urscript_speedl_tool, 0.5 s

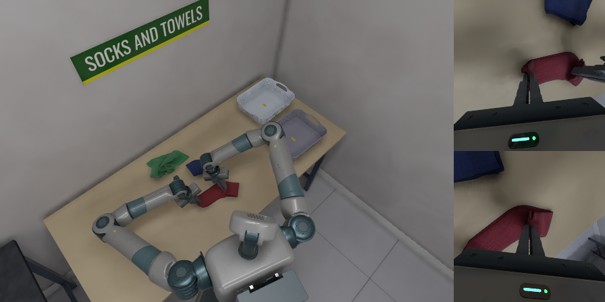R 4 1443 775, 31 95 -3, 95 -31 -7, 4. L -138 1447 690, 27 94 21, 75 -34 57, 4. Base. Camera 1487, 1 82 58, 100 -1 0

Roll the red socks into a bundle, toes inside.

speedl(in_tool([0.002, 0.094, -0.099, 0.34, 0.00, 0.00]), a=5) # right
rq_move(183) # right
speedl(in_tool([0.000, -0.001, 0.000, 0.00, 0.00, 0.00]), a=5) # left
rq_move(255) # left
set_base([0.000, 0.000, 0.000])
